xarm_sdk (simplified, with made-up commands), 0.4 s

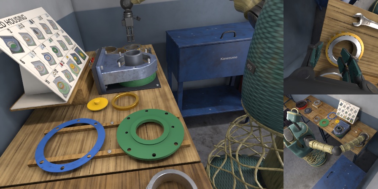R 729 -678 924, 1 0 -100, -19 98 0, 56. Base. Camera 481 559 1266, 14 -82 -55, -99 -11 -9
arm.set_servo_cartesian([729.0, -677.7, 924.1, -180.0, 0.3, -169.3])
arm.set_gripper_position(427)
base.move(0.0, 0.0, 0.0)

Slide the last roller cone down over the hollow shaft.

arm.set_servo_cartesian([728.6, -679.7, 889.6, -180.0, 0.3, -169.3])
